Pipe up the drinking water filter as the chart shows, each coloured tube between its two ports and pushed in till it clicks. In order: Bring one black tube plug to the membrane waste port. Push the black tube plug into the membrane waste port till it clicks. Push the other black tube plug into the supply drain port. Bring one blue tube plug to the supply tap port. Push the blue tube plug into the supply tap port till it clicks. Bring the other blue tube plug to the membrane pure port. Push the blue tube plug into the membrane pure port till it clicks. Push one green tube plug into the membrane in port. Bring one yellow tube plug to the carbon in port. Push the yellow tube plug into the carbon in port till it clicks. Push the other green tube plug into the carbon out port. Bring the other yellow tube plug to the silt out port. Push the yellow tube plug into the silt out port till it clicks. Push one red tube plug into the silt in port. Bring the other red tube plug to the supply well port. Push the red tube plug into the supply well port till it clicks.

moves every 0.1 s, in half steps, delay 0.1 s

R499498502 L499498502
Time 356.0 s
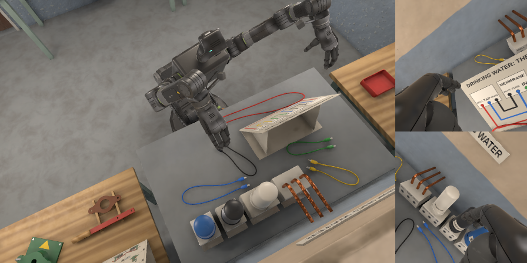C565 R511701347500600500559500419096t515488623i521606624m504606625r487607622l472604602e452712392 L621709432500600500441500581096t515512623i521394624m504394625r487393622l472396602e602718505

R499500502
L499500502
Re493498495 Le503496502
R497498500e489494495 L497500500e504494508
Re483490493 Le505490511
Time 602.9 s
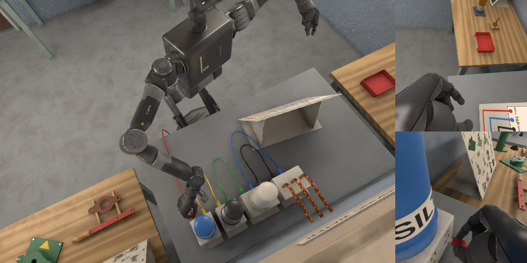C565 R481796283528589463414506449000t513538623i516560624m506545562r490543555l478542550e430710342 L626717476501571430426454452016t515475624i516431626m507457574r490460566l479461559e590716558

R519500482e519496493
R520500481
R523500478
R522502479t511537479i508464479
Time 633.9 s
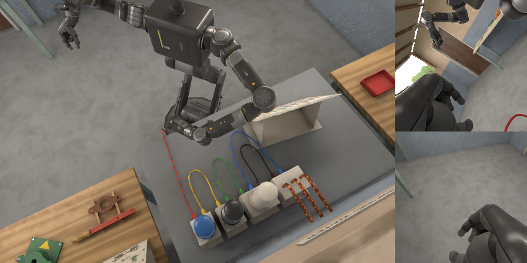C565 R343715474515582445405527515016t515525624i515569626m507544574r490540566l478539560e359717558 L455770388441580513555552435016t515475624i516431626m507457574r490460566l479461559e561714385

L468526522499458498500
L466526523500460496500
L466526523501460493500
L466526523500462489500
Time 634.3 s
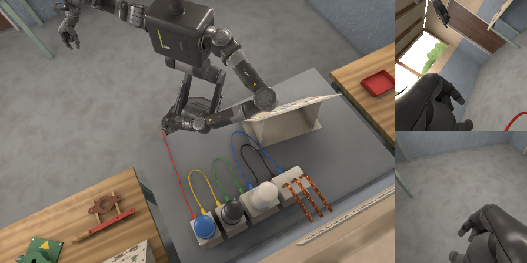C565 R343715474515582445405527515016t515525624i515569626m507544574r490540566l478539560e359717558 L449775391442581497572550452016t515475624i516431626m507457574r490460566l479461559e564717387

L466528523501462487500
L467526520502464484500
L469526519505464481500e442492470
L471526518506466478500
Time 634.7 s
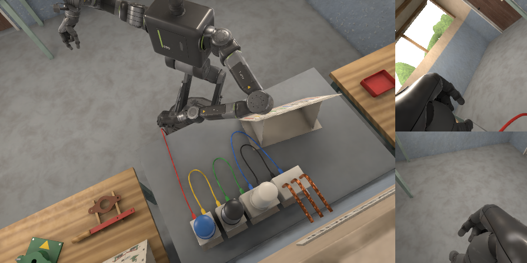C565 R343715474515582445405527515016t515525624i515569626m507544574r490540566l478539560e359717558 L443781396452586485586543473016t515475624i516431626m507457574r490460566l479461559e557717383

L475528519510468477500
L476526516512468476500
L480524515516470476500
L484522513520472475500
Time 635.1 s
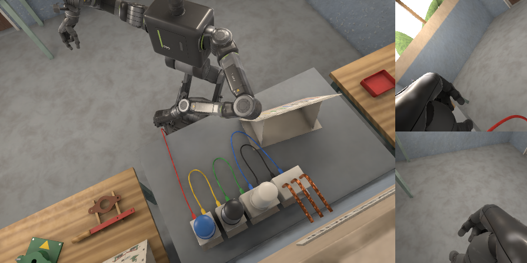C565 R343715474515582445405527515016t515525624i515569626m507544574r490540566l478539560e359717558 L438787399470594483595530495016t515475624i516431626m507457574r490460566l479461559e544716378

L487520512522476476500
L491518510525476477500
L494516507526478479500e449474491
L498514505528480480500e452470494
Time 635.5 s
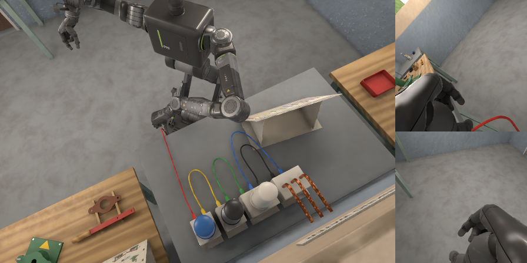C565 R343715474515582445405527515016t515525624i515569626m507544574r490540566l478539560e359717558 L436791402487599494598513515016t515475624i516431626m507457574r490460566l479461559e531713375

L500510504524484484500
L502506504517488489500
L501502502511492495500
hold
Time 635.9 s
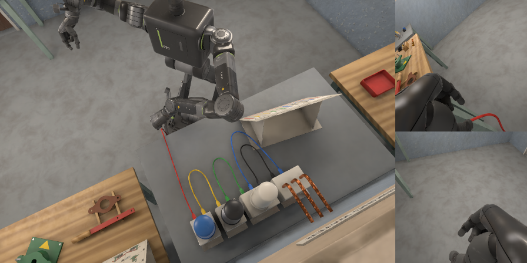C565 R343715474515582445405527515016t515525624i515569626m507544574r490540566l478539560e358717558 L437793404497600507597501526016t515475624i516431626m507457574r490460566l479461559e525709374

hold
hold
L500522496497498499500
L497546493495496498500
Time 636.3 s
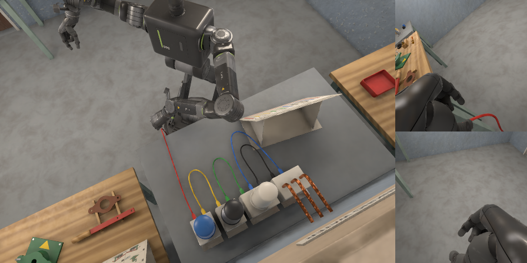C565 R343715474515582445405527515016t515525624i515569626m507544574r490540566l478539560e358717558 L436793404497600509596500527016t515475624i516431626m507457574r490460566l479461559e525709374

L496560491495494498500
L495558489496492500500
L499554492e490546508
L501550497e492538507
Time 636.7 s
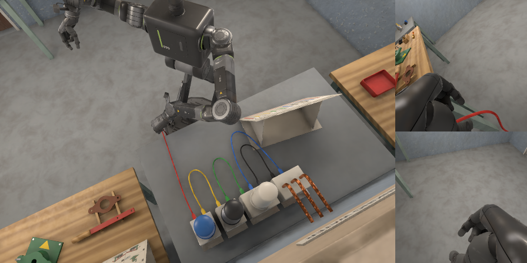C565 R343715474515582445405527515016t515525624i515569626m507544574r490540566l478539560e358717558 L435804402498600506595500531016t515475624i516431626m507457574r490460566l479461559e523718375

L502538499498500501500
L503528501
L502512499
hold
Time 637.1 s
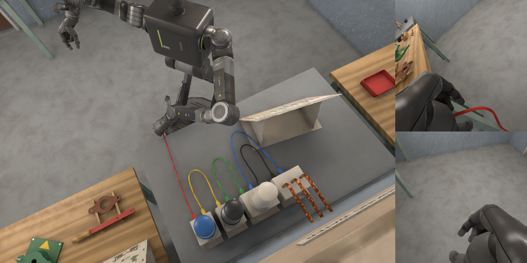C565 R343715474515582445405527515016t515525624i515569626m507544574r490540566l478539560e359717558 L436812402498600505595500531016t515475624i516431626m507457574r490460566l479461559e522724376

hold
Lt500498500i499505499
Lt500496500i500507499
L502500499t500496500i500506500
Lt500496500i501505500
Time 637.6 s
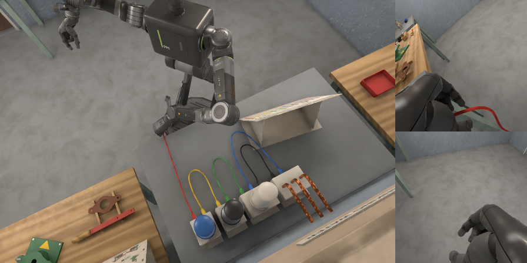C565 R343715474515582445405527515016t515525624i515569626m507544574r490540566l478539560e359717558 L436812402498600505595500531011t515473624i515436625m507457574r490460566l479461559e522724376

Lt500496500i500504500
Li501505500
Lt500496500i500505500
Lt500496500i501505500
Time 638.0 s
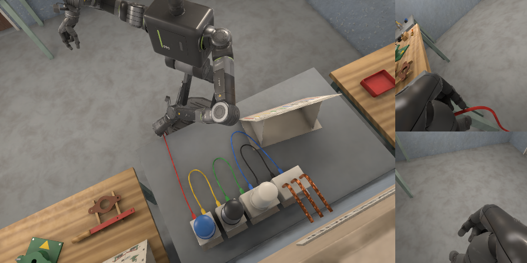C565 R343715474515582445405527515016t515525624i515569626m507544574r490540566l478539560e359717558 L436812402498600505595500531004t515468624i516442626m507457574r490460566l479461559e522725376

Lt500496500i501505500
Lt500496500i501505500
Lt500496500i501505499
Lt500496500i501506498
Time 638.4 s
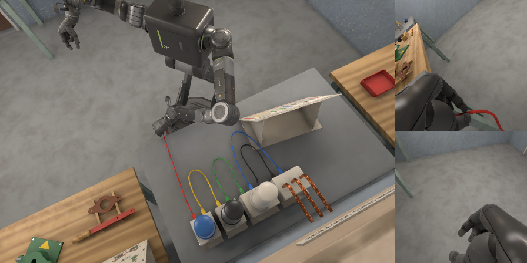C565 R343715474515582445405527515016t515525624i515569626m507544574r490540566l478539560e359717558 L436812402498600505595500531000t515464624i517447626m507457574r490460566l479461559e522725376

Lt500495500
Lt500494500
Lt500493499
Lt501491499i500503499
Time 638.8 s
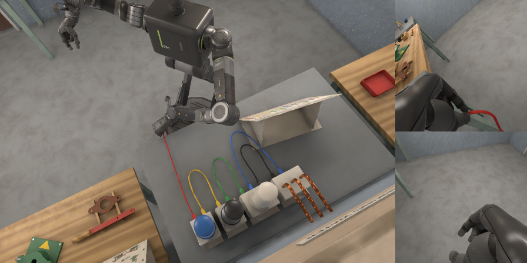C565 R343715474515582445405527515016t515525624i515569626m507544574r490540566l478539560e359717558 L436812402498600505595500531000t514462626i517449625m507457574r490460566l479461559e522725376

hold
Lt502488496i501507497r500500499
Lt504472487i504525488m500500498r500500497l500500498
Lt507459476i508538476m500500497
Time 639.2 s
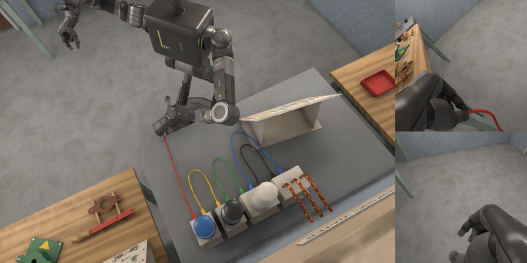C565 R343715474515582445405527515016t515525624i515569626m507544574r490540566l478539560e359717558 L436812402498600505595500531000t514459625i517448625m507457574r490460566l479461559e522725376

Lt507457473i509540472m500500497r500500497l501500497
Lt510461475m500500497r500500497
Lt511472481i505521484m500500497r500500497l501499498
Lt511474483i504517486m500500497r500500497l501499498
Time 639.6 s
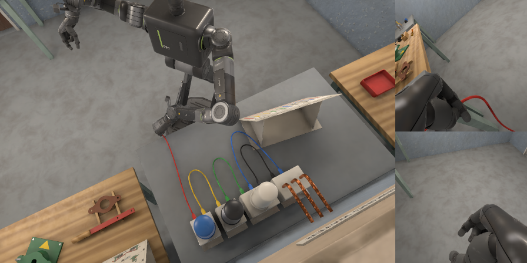C565 R343715474515582445405527515016t515525624i515569626m507544574r490540566l478539560e359717558 L436812402498600505595500531000t509443618i520468616m506455570r490460562l479461556e522725376

Lt511475484m500500497r500500497l500500498
Li504518485m500500497l500500498
Lm500500497r500499497l500500498
Ll500499498
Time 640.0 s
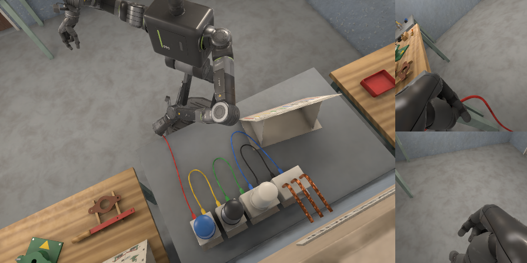C565 R343715474515582445405527515016t515525624i515569626m507544574r490540566l478539560e359717558 L436812402498600505595500531000t508443617i520468616m506452569r490460559l479460553e522725376

hold
L501496497m500501498r500499499l500499499
L506484493r500499499l500499499
L510468487t511477485r500499499
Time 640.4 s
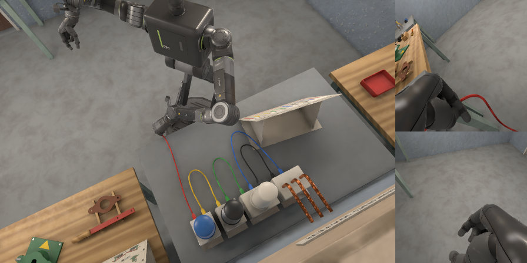C565 R343715474515582445405527515016t515525624i515569626m507544574r490540566l478539560e359717558 L436812402498600505595500531000t509442617i520468616m506452568r490459557l478459551e522724376

L515448479502502499500r499499499
L522434474503504501500r499498499e526428489
L528422467503504501500t511478486i504517487
L532416467504502500500r500499500
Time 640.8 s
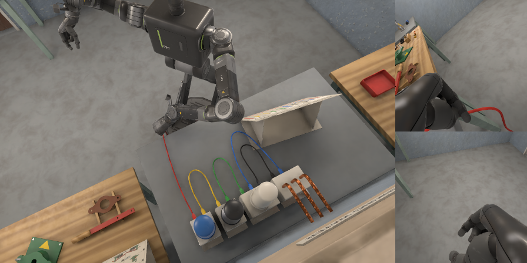C565 R343715474515582445405527515016t515525624i515569626m507544574r490540566l478539560e359717558 L439801398498600506595500530000t509441616i520468616m506451568r490457556l478458551e526716375

L536410466504502500500t510481488i504514489m500500498r500499499l500499499
L539414464504504500500t508489494i502507495m500500497r500499498l500499498
L543416463504504500500t507497499i501497502m500500497e568430518
L548416463505504502500t505505503i499489507m500500497r500499498l500499498e580454526
